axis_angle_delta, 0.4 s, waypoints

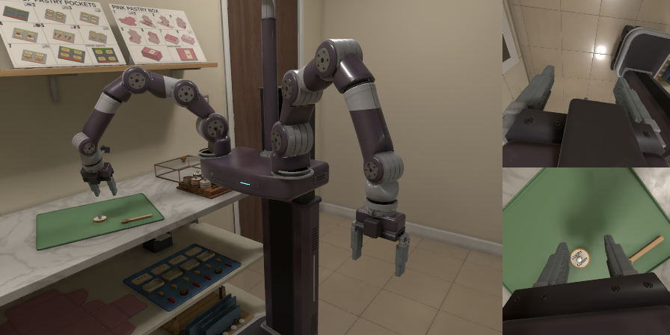R 388 -438 110, -31 -30 -90, -71 70 1, 53. L 174 528 96, 0 0 -100, 0 -100 0, 94. Base. Camera 885 858 542, -67 -69 -27, -71 71 -4

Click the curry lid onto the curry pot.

right position: 3.7 0.0 -3.6; rotation: 0.01 -0.05 1.00 7.8
left position: 0.0 0.0 0.0; rotation: 0.53 -0.84 0.08 0.1
base: 0.0 0.0 0.0
